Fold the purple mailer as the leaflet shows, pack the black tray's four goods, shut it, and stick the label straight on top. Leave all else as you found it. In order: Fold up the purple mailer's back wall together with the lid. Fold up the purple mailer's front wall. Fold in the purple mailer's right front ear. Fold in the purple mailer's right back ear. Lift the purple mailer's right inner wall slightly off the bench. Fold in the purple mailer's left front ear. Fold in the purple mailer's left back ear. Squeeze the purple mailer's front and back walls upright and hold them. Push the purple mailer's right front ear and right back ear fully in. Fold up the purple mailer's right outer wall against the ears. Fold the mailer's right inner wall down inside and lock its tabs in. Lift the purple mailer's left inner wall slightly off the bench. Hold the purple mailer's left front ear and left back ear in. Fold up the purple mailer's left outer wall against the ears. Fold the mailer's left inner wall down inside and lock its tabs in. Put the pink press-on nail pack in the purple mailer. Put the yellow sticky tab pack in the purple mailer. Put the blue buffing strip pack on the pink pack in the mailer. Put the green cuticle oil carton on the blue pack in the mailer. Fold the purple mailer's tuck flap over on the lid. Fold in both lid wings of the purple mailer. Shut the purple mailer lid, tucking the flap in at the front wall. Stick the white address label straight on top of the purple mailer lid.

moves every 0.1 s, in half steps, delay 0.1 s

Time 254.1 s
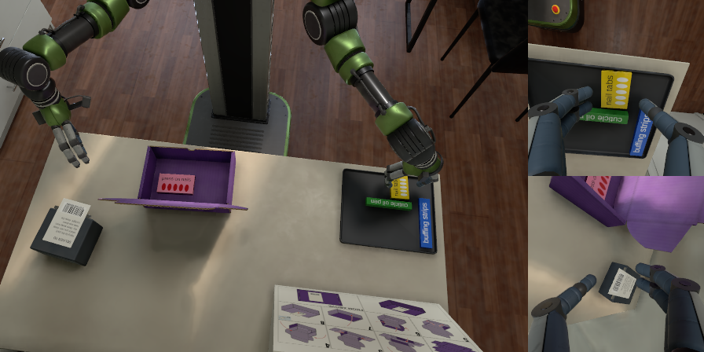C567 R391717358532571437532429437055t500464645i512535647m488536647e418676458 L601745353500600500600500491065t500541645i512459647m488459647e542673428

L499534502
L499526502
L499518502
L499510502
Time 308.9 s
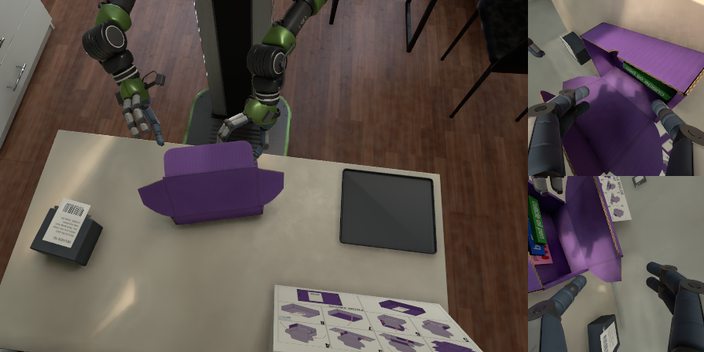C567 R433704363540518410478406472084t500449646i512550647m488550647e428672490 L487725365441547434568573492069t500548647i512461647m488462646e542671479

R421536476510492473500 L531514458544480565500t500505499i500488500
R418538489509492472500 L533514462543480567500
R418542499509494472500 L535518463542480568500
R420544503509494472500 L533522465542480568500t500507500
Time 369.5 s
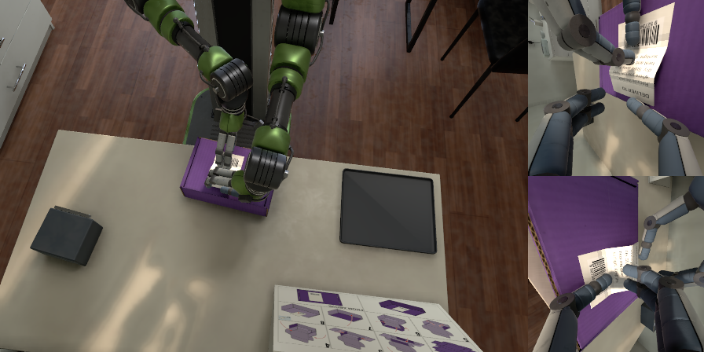C567 R479732362485572432483431430015t500486644i512518646m488518647e429676453 L475728342430567525563575478030t500524645i512477647m488477646e522670416

Rt500478505 L501500486
Rt500477504 L499500484
Rt500477504 L499498484t500501500
Rt500476504 L499498482
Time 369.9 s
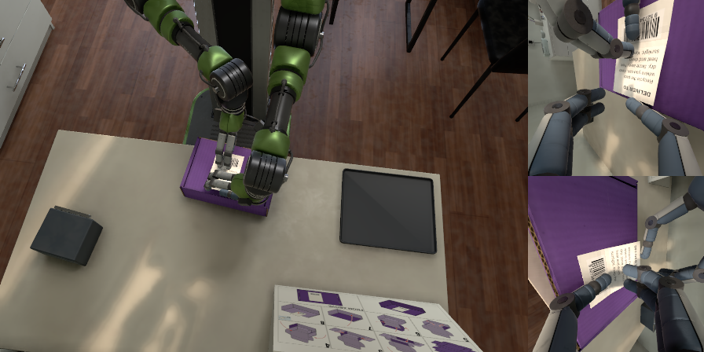C567 R479732362485572432483431430016t500485645i512518646m488518647e429676453 L475728341430566526563575479029t500523645i512477647m488477646e522669413

R500500500500500500500t500476504 L502498501500500500500
Rt500475504
R500502503
hold
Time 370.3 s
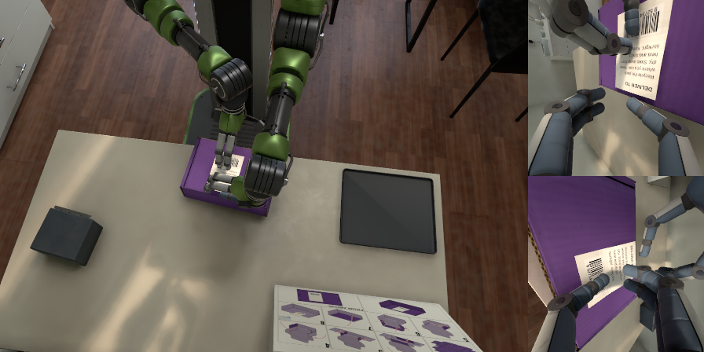C567 R479731361485572432483431430020t500480645i512518646m488518647e429676453 L475728340430566526563575479030t500524645i512477647m488477646e522669413

Rt500479503
hold
Rt500480503 L504494501
R501512506t500481503 L514482495
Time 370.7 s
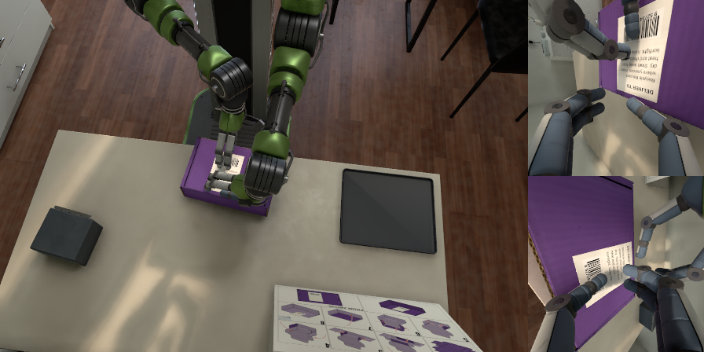C567 R479730361485572432483430430022t500479646i512518646m488518647e429676453 L475728341430566526563575479030t500524645i512477647m488477646e522669414

R501514506 L532470491499496502500
Rt500482503 L558468489498482503500
L583476492498472506500
L602492504498476506500
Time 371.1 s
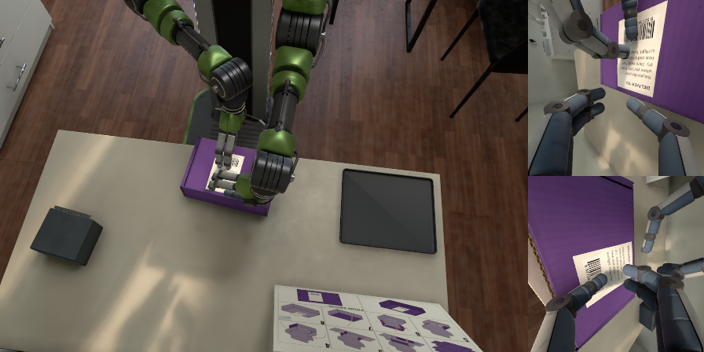C567 R479731361485572432483430430021t500480646i512518646m488518647e429676453 L481724339428566522563575481030t500524645i512477647m488477646e525670416

L603508512
Rt500482504 L581524518499494502500
L555534516
L530540513
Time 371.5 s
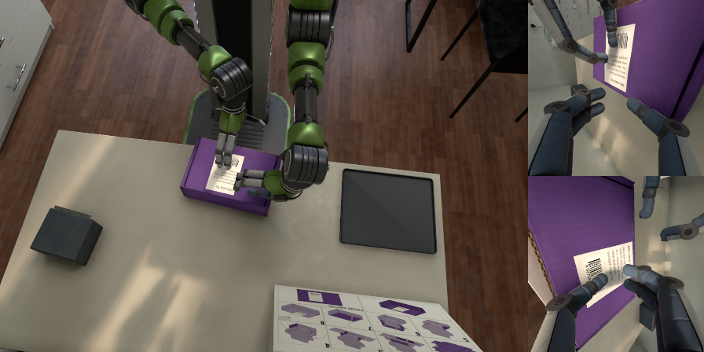C567 R479731361485572432483430430020t500480646i512518646m488518647e429676453 L496726340425564516563577486030t500524645i512477647m488477646e529672421

R500508503t500482503 L514538508
R500500503 L505530504
R500488503 L502520501
R501474498496502502500
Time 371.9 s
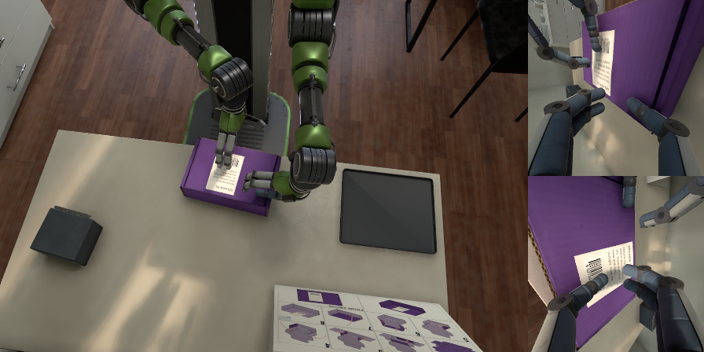C567 R479730361485572432483430430023t500478647i512518646m488518647e429676453 L499731341425565516563576486026t500520644i512477647m488477646e530672421

R498468489494504505500 Lt500505502
R491470461t500491501 L496506502t500508503
R484478434t500498500 Lt500510503
R478490416t500511498 Lt500511503
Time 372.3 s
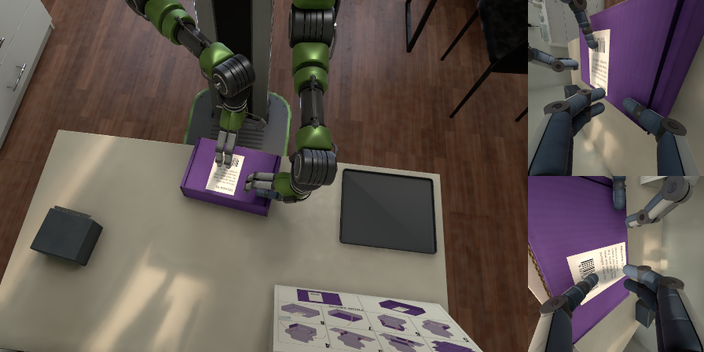C567 R479726358482570431484428432036t500464649i512518646m488518647e431675450 L499732341425565515563576486024t500518644i512477647m488477646e530672421

R476504415t500515497 Lt500512503
R478516432t500513497 Lt500514503
R486524452t500508498 Lt500515504
R492528474 Lt500516504
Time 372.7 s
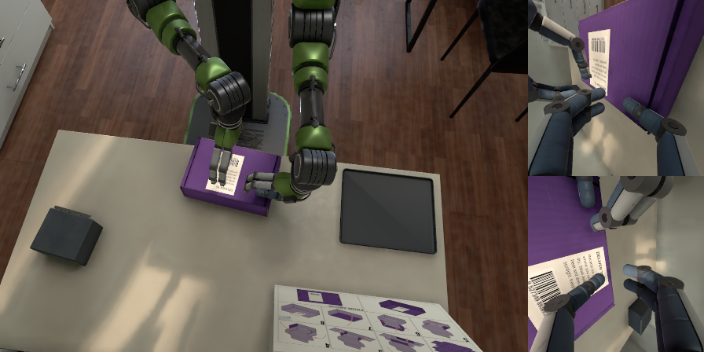C567 R476727345482570431484428432021t500479646i512518646m488518647e434673443 L499732341426565515563576486024t500518644i512477647m488477646e530672421

R494530488 L496506502t500517504
R496526495 Lt500518504
R498520499 Lt500519503
R500514503 Lt500520503
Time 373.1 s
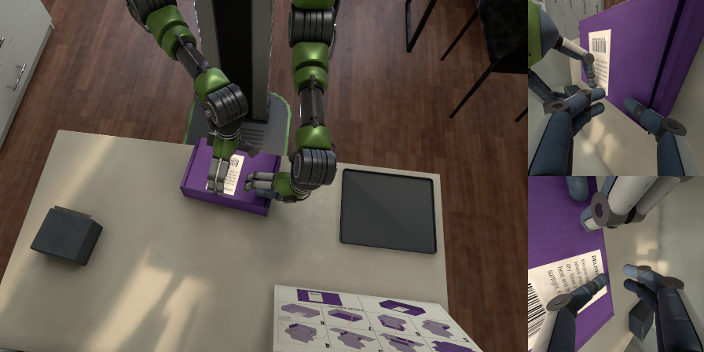C567 R475731343482570431484428432020t500481645i512518646m488518647e435673442 L499731341426565515563576486025t500519644i512477647m488477646e530672421

R501508508 Lt500521503
R504504518 Lt500521503
R506502529t500496502 Lt500522503
R508500536t500495502 Lt500523503
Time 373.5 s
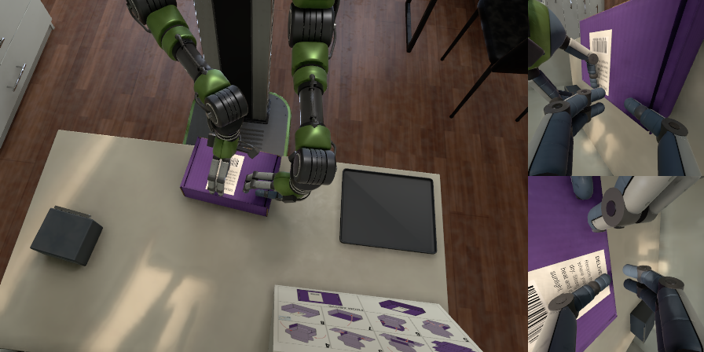C567 R475732344482569430483428433016t500485644i512518646m488518647e434673443 L498731341425565516563576486026t500520644i512477647m488477646e530672421

R508500536t500494502
R505502526t500494502 Lt500524503
Rt500493502 Lt500524503
Rt500493502 Lt500525503
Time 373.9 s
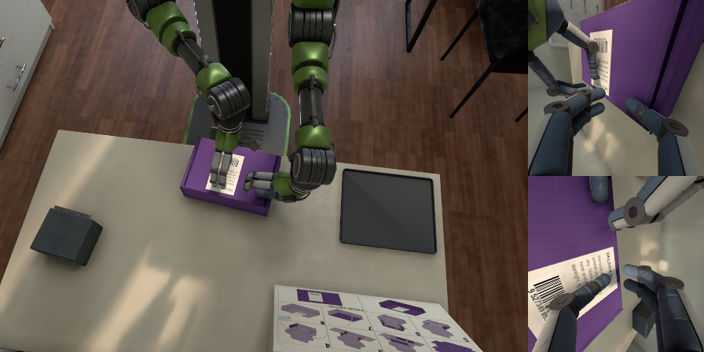C567 R477732349482569430483428433017t500484645i512518646m488518647e433674445 L498731341425565515563576486027t500521644i512477647m488477646e530672421

Rt500492502
Lt500526503
Rt500491502
R501504506t500491502 Lt500527503
R504506515502502501500t500490502
R507508525502504501500 Lt500528503
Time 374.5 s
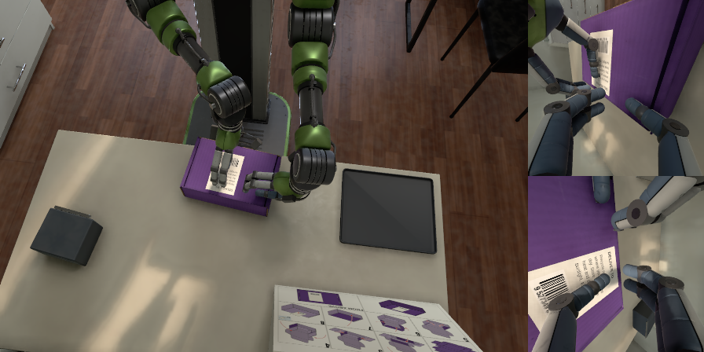C567 R477732350482569430483428433018t500483645i512518646m488518647e433674446 L498731341425565516563576486028t500522645i512477647m488477646e530672421

R510510537t500490502
R509510544 Lt500529503
R511510548t500488503
R512508551 Lt500530503
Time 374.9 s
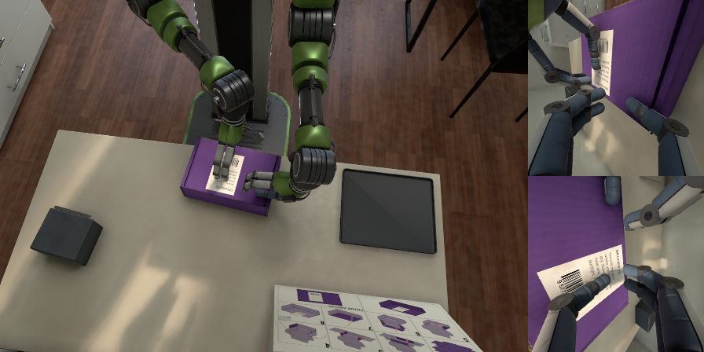C567 R478732355480569430482428433017t500484644i512518646m488518647e432675449 L498731341425565515563576486028t500522645i512477647m488477646e530672421

R511508548t500487504
R511508548t500486504
R509508544t500485504
R509510539t500484503
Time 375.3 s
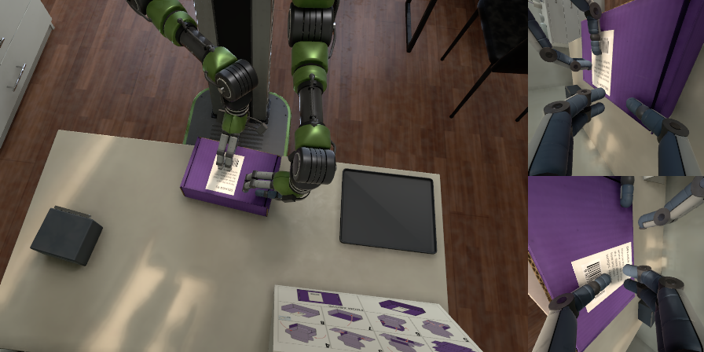C567 R480731362480569430482428433017t500484645i512518646m488518647e430675452 L498731341425565515563576486029t500523645i512477647m488477646e530672421

R505510531 Lt500530502
R503506522t500483503
R502496514t500482504
R501484508
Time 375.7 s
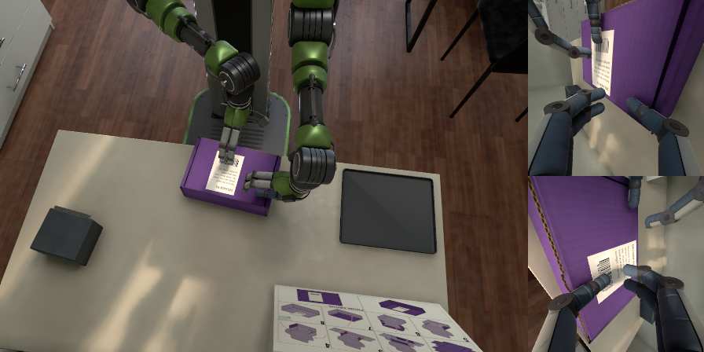C567 R481731365480569430482428433019t500482645i512518646m488518647e429676454 L498731341425565515563576486029t500523645i512477647m488477646e530672421

R499472504t500483503 Lt500531502
R500462503
R500458500500500500500t500492501
R502458501t500504500
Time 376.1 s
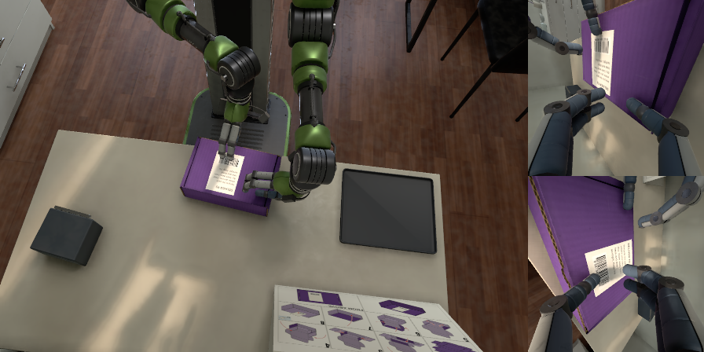C567 R481725366481569431483428433034t500466648i512518646m488518647e429676454 L498730341425565515563576486029t500523645i512477647m488477646e530672421

Rt500512498
R500486500t500513498
Rt500509498 Lt500532502
Rt500505499
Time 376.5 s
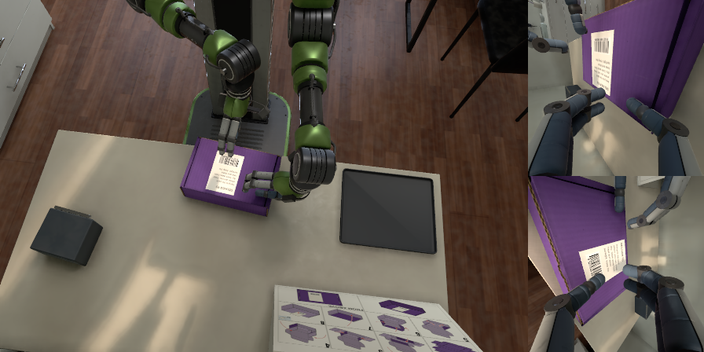C567 R481722366481569431482428433022t500479646i512518646m488518647e429676454 L498730341425565515563576486029t500523645i512477647m488477646e530672421

R501500498
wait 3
R502502497 Lt500532501
hold
R502502497 Lt500533501
hold
hold
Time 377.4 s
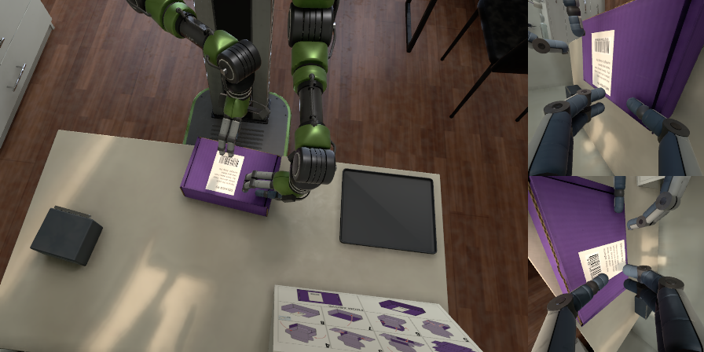C567 R481722366480569431482428433020t500481646i512518646m488518647e429676454 L498730341425565515563576486030t500524645i512477647m488477646e530672421

R494486501t500495500i500505501m500505500 L502496501t500538500i500495500m500495500
R486470509t500487500i500513501m500514500 L502472501t500546497i500487500m500487500
R467454521t500481500i500519500m500520500 L504448501t500546496i500486500m500486500
R451444533i500516500 L509430504m500489500
R433442547 L528420513499492504500t500528495
